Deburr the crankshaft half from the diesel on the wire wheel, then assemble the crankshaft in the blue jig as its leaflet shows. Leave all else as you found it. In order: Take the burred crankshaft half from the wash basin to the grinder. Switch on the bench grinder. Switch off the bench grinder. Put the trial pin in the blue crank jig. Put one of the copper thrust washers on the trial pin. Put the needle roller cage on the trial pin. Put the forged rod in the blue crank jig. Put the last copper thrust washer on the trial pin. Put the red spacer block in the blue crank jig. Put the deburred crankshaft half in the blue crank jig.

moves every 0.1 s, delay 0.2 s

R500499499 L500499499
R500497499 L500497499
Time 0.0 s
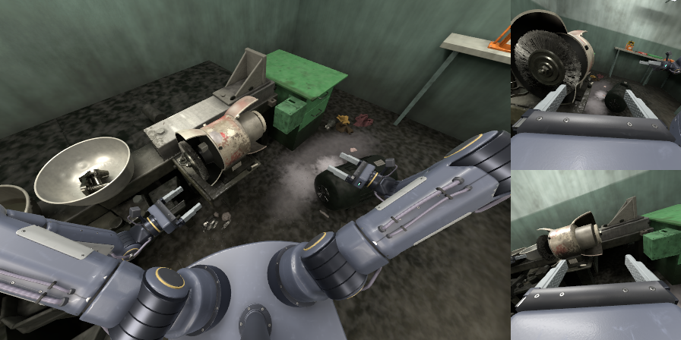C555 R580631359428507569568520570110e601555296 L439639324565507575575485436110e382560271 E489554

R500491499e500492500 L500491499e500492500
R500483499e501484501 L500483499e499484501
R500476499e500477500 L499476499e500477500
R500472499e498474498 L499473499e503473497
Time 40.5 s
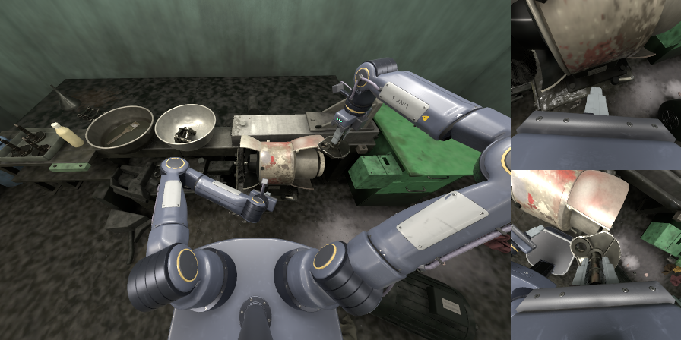C556 R574615359500600500584500554024e598551284 L517685339528575560590500457000e427630334 E500556

L550511508e547508501
L540517511e539497501
L530521515e530495500
L520523516e520495500
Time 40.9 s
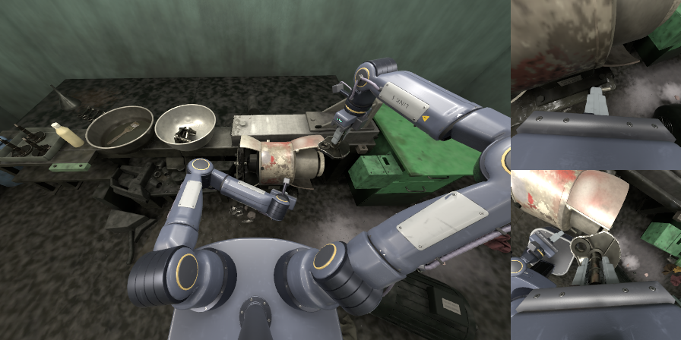C556 R574615359500600500584500554024e598551284 L538690343528575560590500457000e448634336 E500556

L513523515e515495500
L509523513e513498499
L506522508e512498499
L502521502e510498499
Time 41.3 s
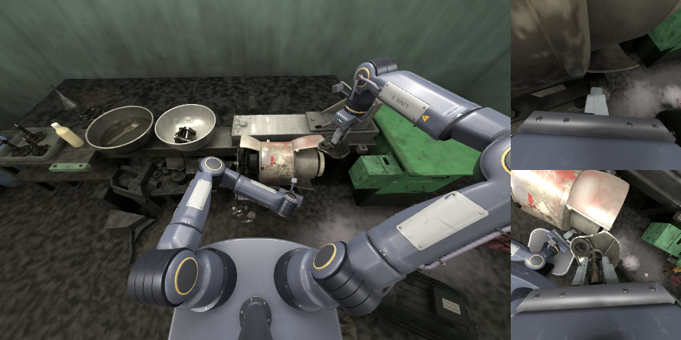C556 R574615359500600500584500554024e598551284 L547700349528574560590500457000e458632336 E500556

L499517497
L497510491
L496505486
L495502483e507494500
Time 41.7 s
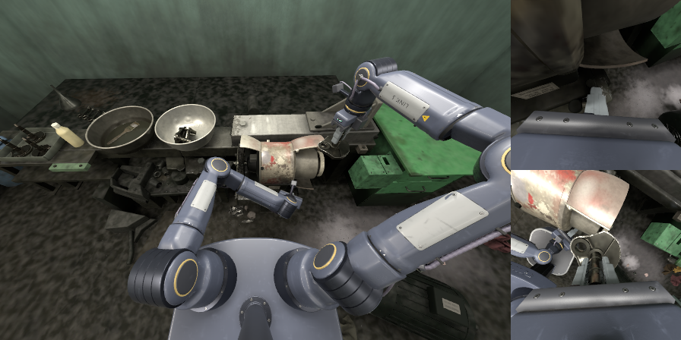C556 R574614359500600500584500554024e598551284 L548708350529574560590500457000e463632335 E500556

L493502480e508488501
L492502481
L492502483
L495500492
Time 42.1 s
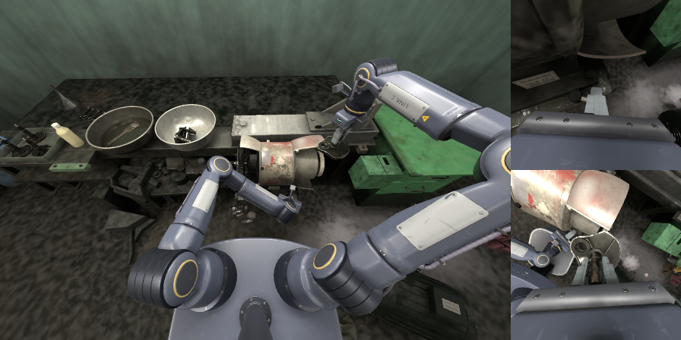C556 R574615359500600500584500554024e598551284 L546709345529573561590500457000e465630335 E500556

hold
hold
hold
hold
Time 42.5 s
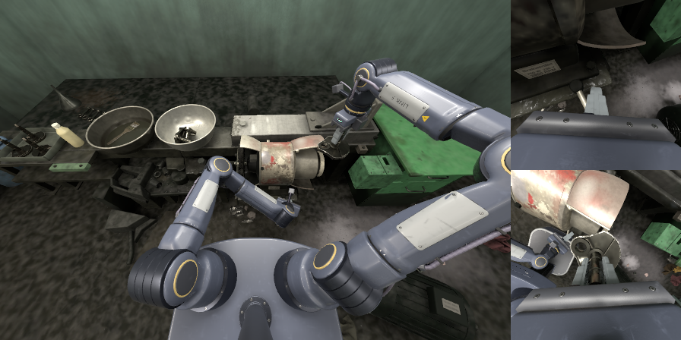C556 R574615359500600500584500554024e598551284 L545709342529574560590500457000e464630335 E500556

R499494498 L500498499
hold
L500498499
R499495499
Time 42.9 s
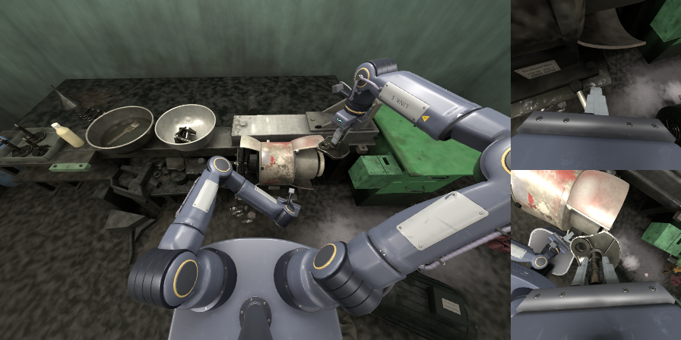C556 R574615359500600500584500554024e598551284 L545709342529574560590500457000e464630335 E500556

hold
hold
L496486496
L492474493
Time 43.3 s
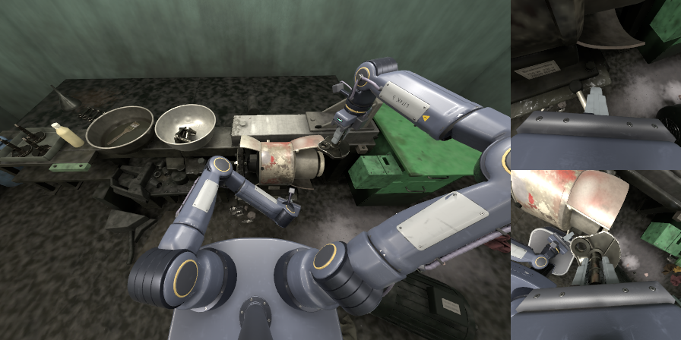C556 R574614359500600500584500554024e598551284 L545709341529574560590500457000e465630335 E500556

L487465491
L481466491
L470470492
L458476493
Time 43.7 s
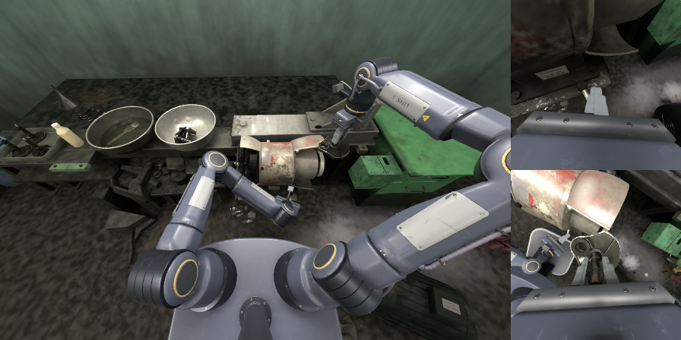C556 R574614359500600500584500554024e598551284 L541699339529574560590499457000e462625337 E500556

L448481494
L444484495
L443485495
R497496498 L445485495
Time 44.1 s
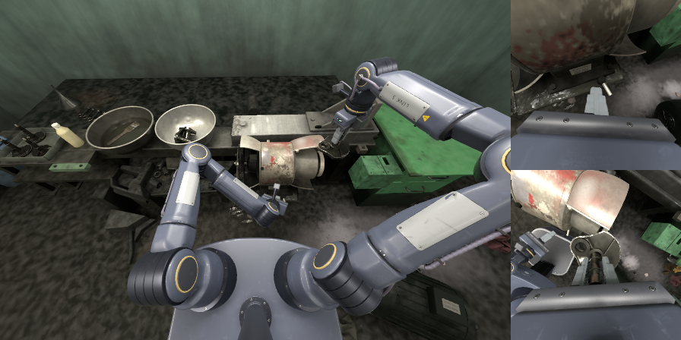C556 R574614359500600500584500554024e598551284 L524689336529574560590499457000e448617339 E500556

R487499493500497500500 L444485495
R474502486500494501500 L443484496
R462505479500491502500 L444483498500499500500
R455508475499490502500 L444481500500498500500
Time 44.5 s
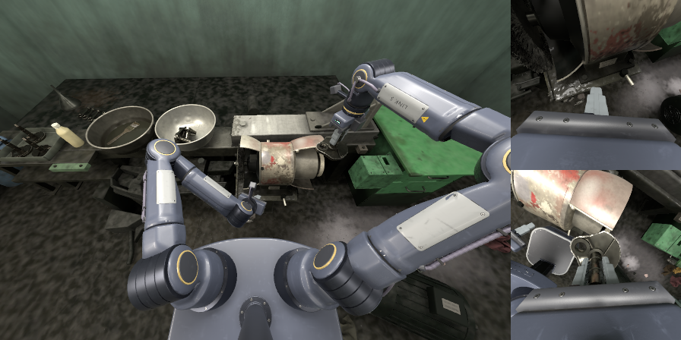C556 R571615357500600500583500556024e598551284 L501683335529574560590499457000e425608335 E500556

R451509473499488502500 L446478504500497500500
R451509474499488502500 L448477507500497500500
R451509474500488503500 L448475510500496501500
R451509474500489503500 L450473512500495500500
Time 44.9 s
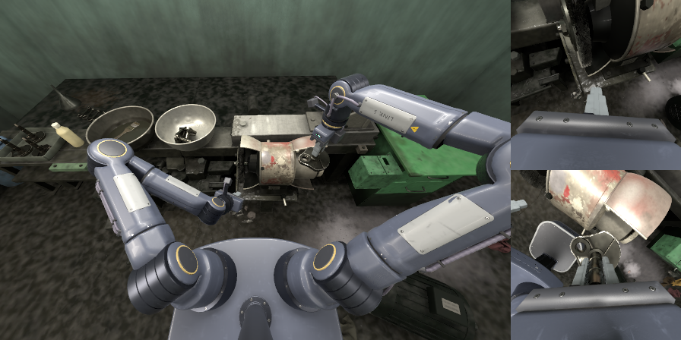C556 R553620348497600499573503568024e596549282 L479675336527574561592499460000e401593321 E500556

R451509473500489502500 L451471515501494500500
R451509474499489502500 L451471516501494500500
R451510475499488503500 L451470516500494500500
R452510478499488503500e488511529 L452470515500494500500
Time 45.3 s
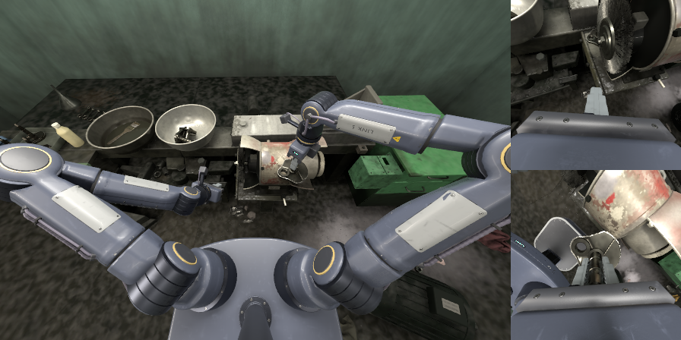C556 R536625339494600498563505577024e594548286 L460666341523574563594500465000e389570295 E500556

R453512481500489502500 L453471515500495500500
R452513486500490502500 L453471515500495500500
R452515491500490503500 L452470516500494500500
R453516496499490503500 L455472514500494500500
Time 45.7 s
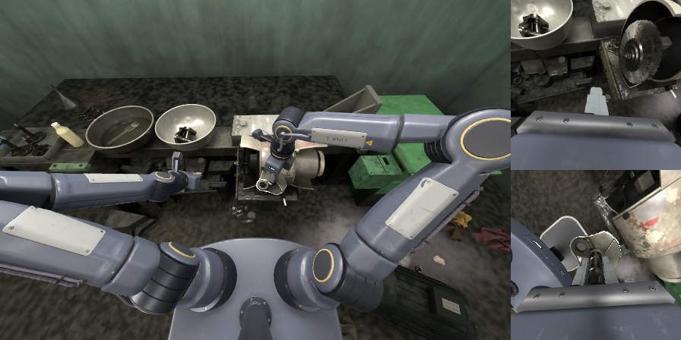C556 R513632329491600496547508588024e588552298 L438652348518574564597500474000e396550272 E500556

R458517501499491502500 L465478511500496500500
R457517505500492502500 L474483508501497500500
R460517507500493502500 L487491504
R460517508500493502500
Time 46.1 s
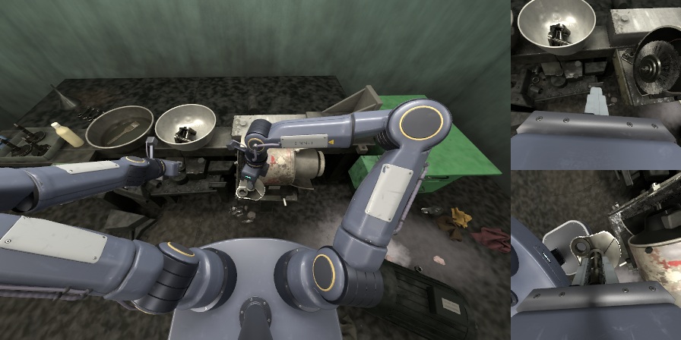C556 R494641328489599493535510593024e576559314 L421642354513575565598499481000e407541263 E500556

R463518510500493502500 L500499499
R466518512500493502500
R479517515500495502500
R494514517
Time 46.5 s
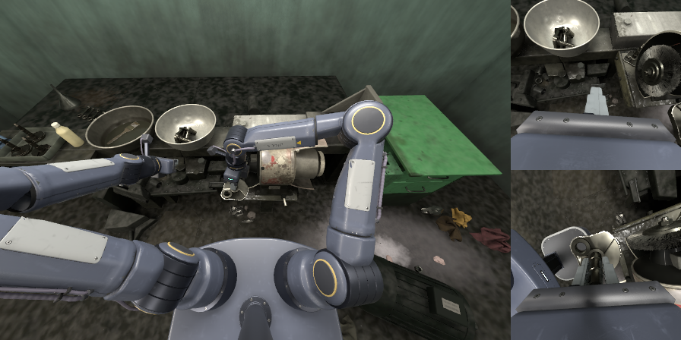C556 R478650332487599492525511596024e561567324 L419640355513574566598499482000e408540262 E500556

R504512518
R506508515500500500500
R504503509
hold
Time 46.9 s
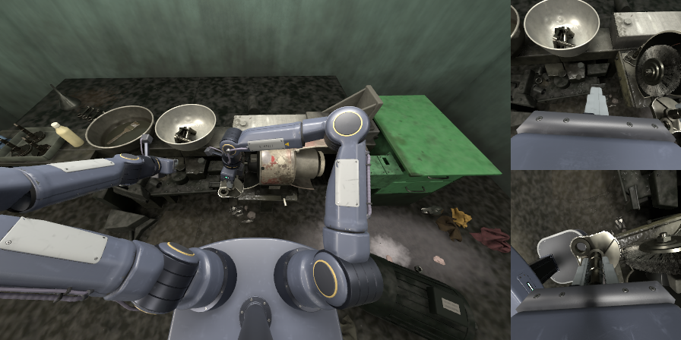C556 R475657339487599491521511597024e556574329 L419640354513574566598499482000e408540262 E500556

hold
hold
hold
hold
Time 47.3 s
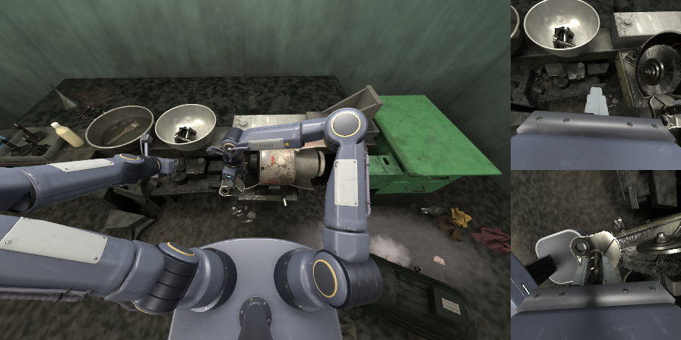C556 R475658340487599491521511597024e556576330 L419640355513574566598499482000e408540262 E500556

R503496500 L502500498
hold
hold
hold
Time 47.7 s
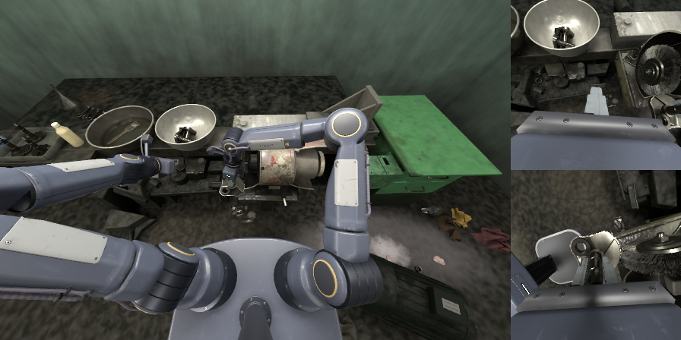C556 R476658340487599491521512597024e556576330 L419641354513574566598499482000e408540262 E500556

hold
hold
hold
hold
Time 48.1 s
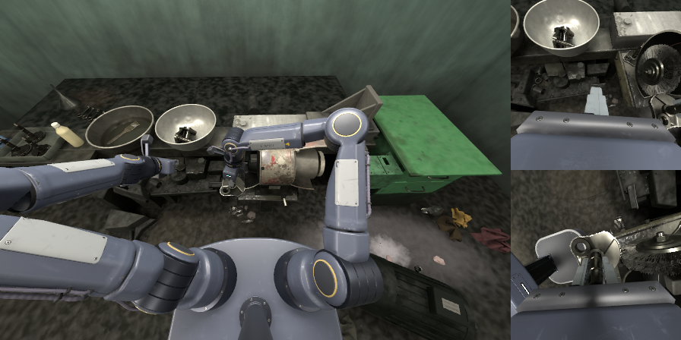C556 R476658340487599491521511597024e556576330 L419641354513574566598499482000e408540262 E500556

hold
hold
hold
hold
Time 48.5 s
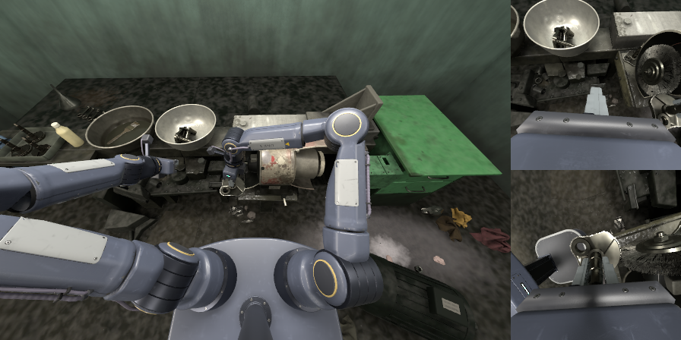C556 R476658340487599491521512597024e556576330 L419641354513574566598499482000e408540262 E500556

hold
hold
hold
hold
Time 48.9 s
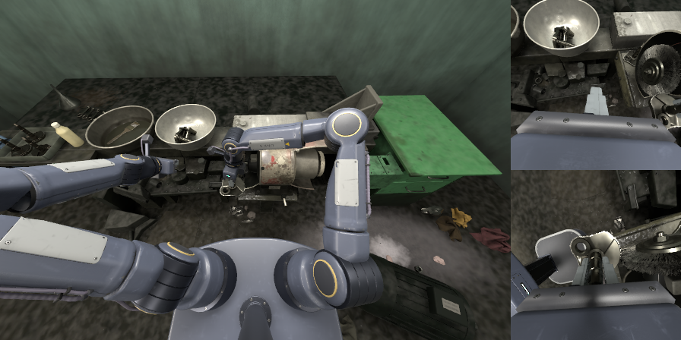C556 R476658340487599491521512597024e556576330 L419641354513574566598499482000e408540262 E500556

hold
hold
hold
hold
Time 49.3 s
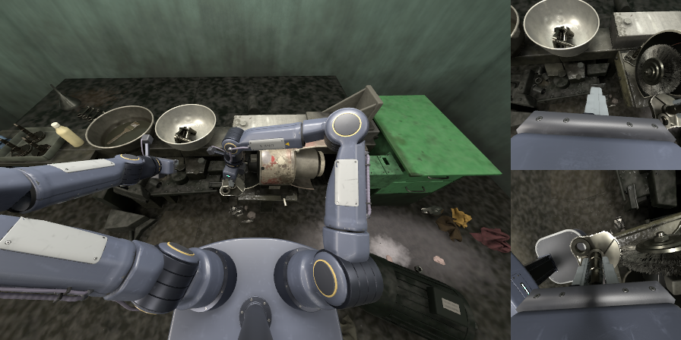C556 R476658340487599491521512597024e556576330 L419641354513574566598499482000e408540262 E500556

hold
hold
hold
hold
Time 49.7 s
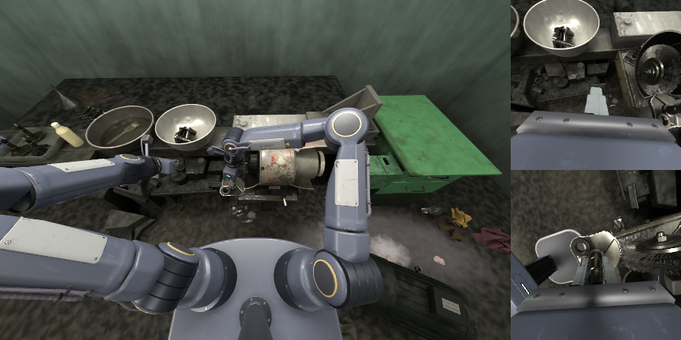C556 R476658340487599491521512597024e556576330 L419641354513574566598499482000e408540262 E500556

hold
hold
hold
hold
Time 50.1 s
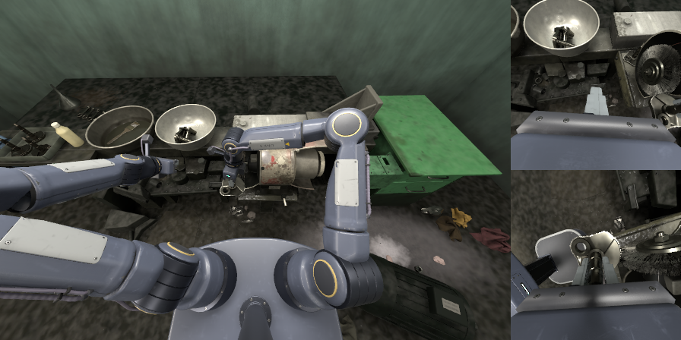C556 R476658340487599491521512597024e556576330 L419641354513574566598499482000e408540262 E500556

hold
hold
hold
hold
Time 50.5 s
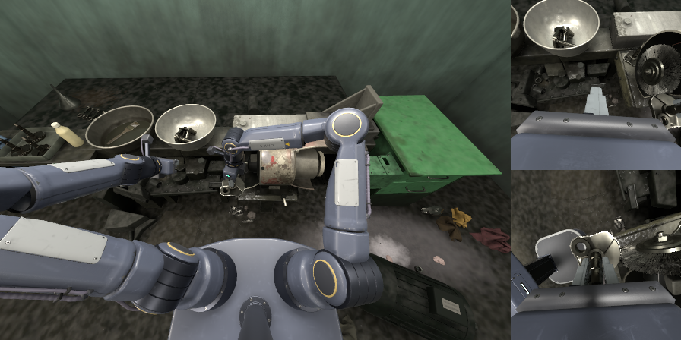C556 R476658340487599491521512597024e556576330 L419641354513574566598499482000e408540262 E500556

hold
hold
hold
hold
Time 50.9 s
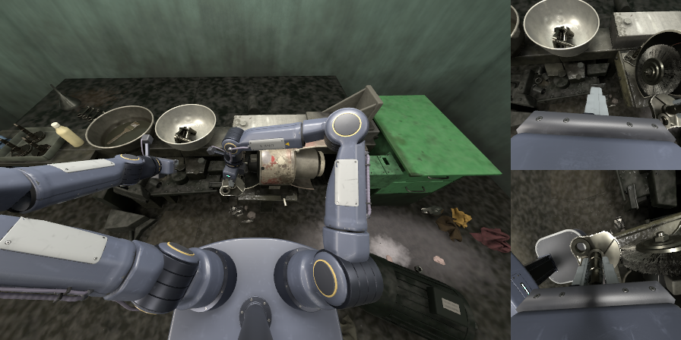C556 R476658340487599491521512597024e556576330 L419641354513574566598499482000e408540262 E500556

hold
hold
hold
hold
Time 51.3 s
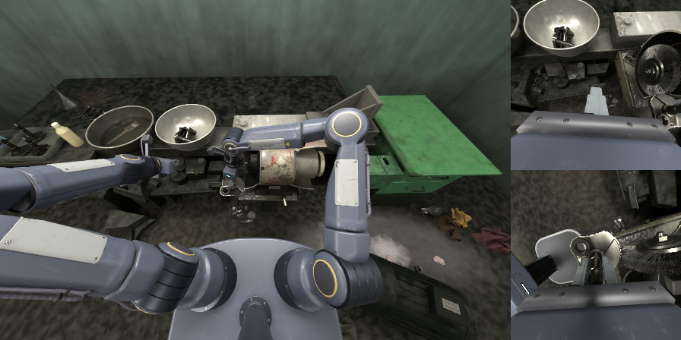C556 R476658340487599491521512597024e556576330 L419641354513574566598499482000e408540262 E500556

hold
hold
hold
hold
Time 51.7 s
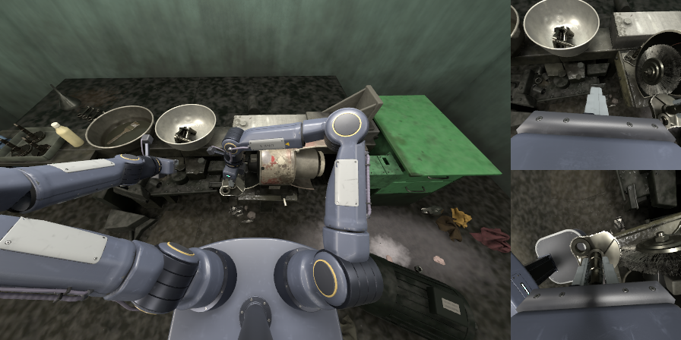C556 R476658340487599491521512597024e556576330 L419641354513574566598499482000e408540262 E500556

hold
hold
hold
hold
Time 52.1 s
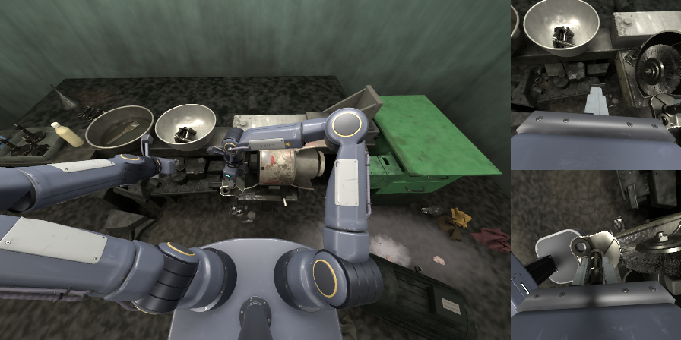C556 R476658340487599491521512597024e556576330 L419641354513574566598499482000e408540262 E500556

hold
hold
hold
hold
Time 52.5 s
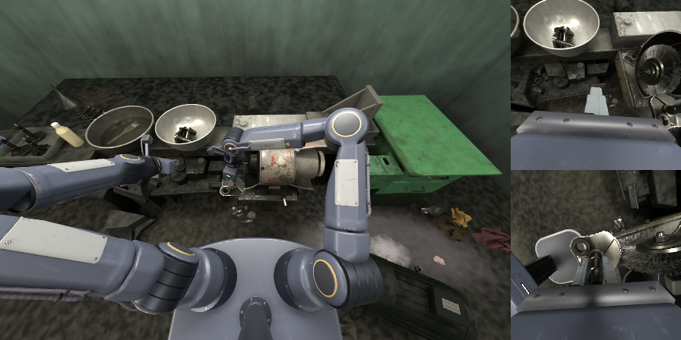C556 R476658340487599491521512597024e556576330 L419641354513574566598499482000e408540262 E500556

hold
hold
hold
hold
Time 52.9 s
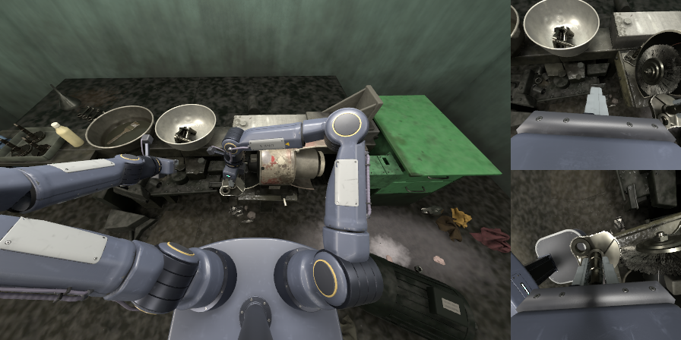C556 R476658340487599491521512597024e556576330 L419641354513574566598499482000e408540262 E500556

hold
hold
hold
hold
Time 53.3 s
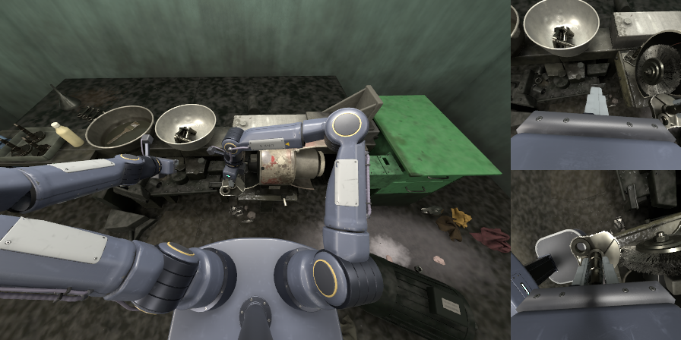C556 R476658340487599491521512597024e556576330 L419641354513574566598499482000e408540262 E500556

hold
hold
hold
hold
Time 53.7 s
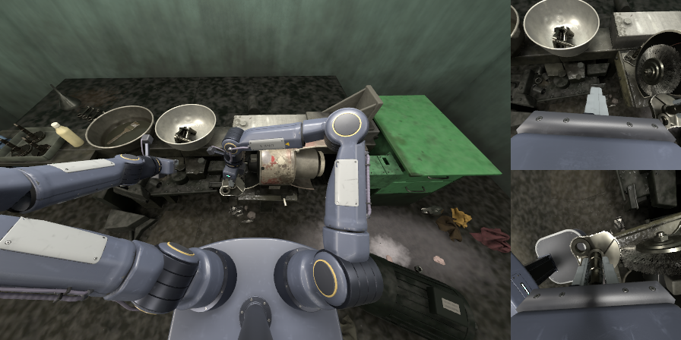C556 R476658340487599491521512597024e556576330 L419641354513574566598499482000e408540262 E500556

hold
hold
hold
hold
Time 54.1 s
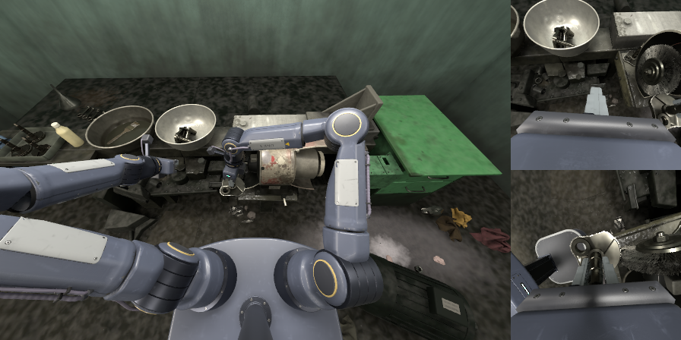C556 R476658340487599491521512597024e556576330 L419641354513574566598499482000e408540262 E500556

hold
hold
hold
hold
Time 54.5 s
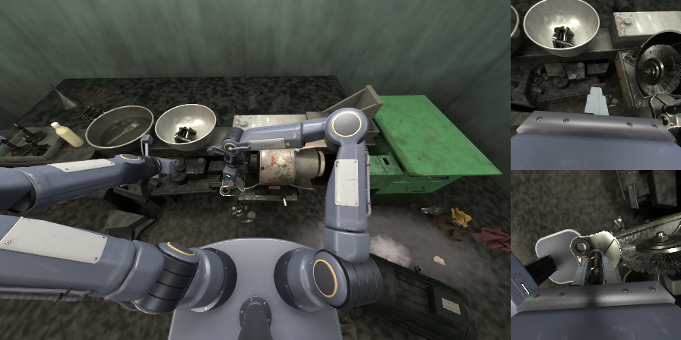C556 R476658340487599491521512597024e556576330 L419641354513574566598499482000e408540262 E500556

hold
hold
hold
hold
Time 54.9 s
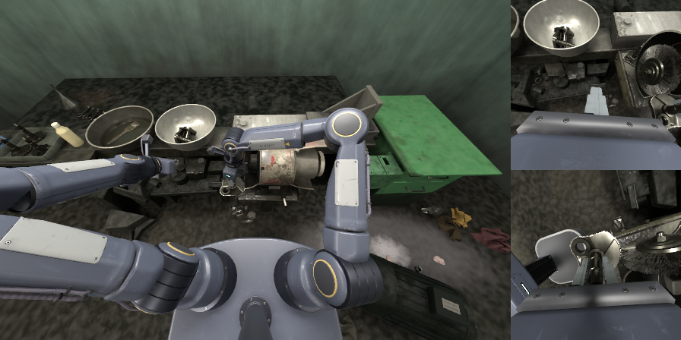C556 R476658340487599491521512597024e556576330 L419641354513574566598499482000e408540262 E500556

hold
hold
hold
hold
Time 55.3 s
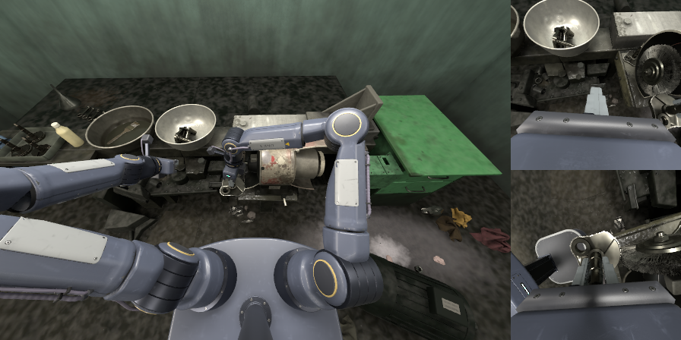C556 R476658340487599491521512597024e556576330 L419641354513574566598499482000e408540262 E500556

hold
hold
hold
hold
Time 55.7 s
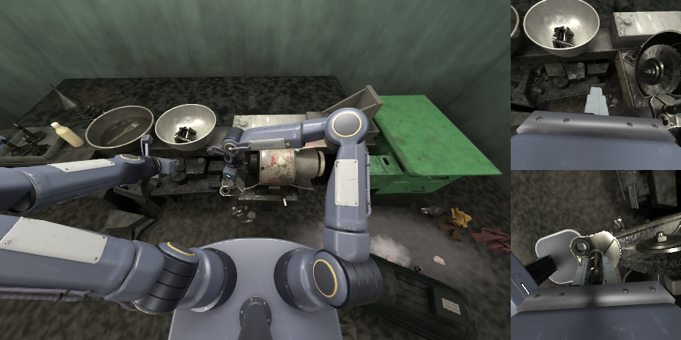C556 R476658340487599491521512597024e556576330 L419641354513574566598499482000e408540262 E500556

hold
hold
hold
hold
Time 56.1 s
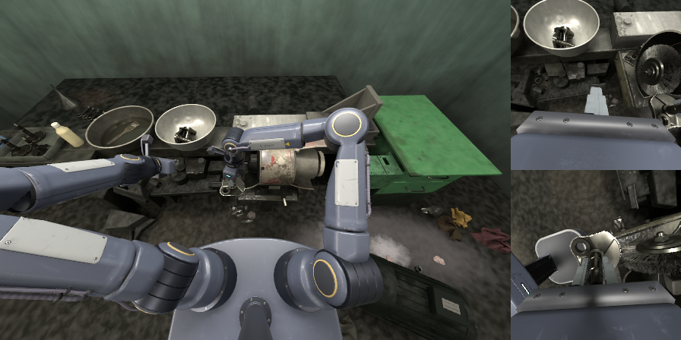C556 R476658340487599491521512597024e556576330 L419641354513574566598499482000e408540262 E500556

hold
R502495499
R503494500
R504495501
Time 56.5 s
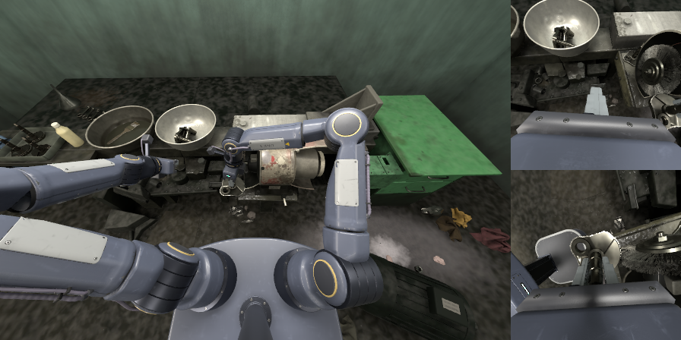C556 R476658340487599491521512597024e556576330 L419641354513574566598499482000e408540262 E500556

R503496501
R502496501
hold
hold
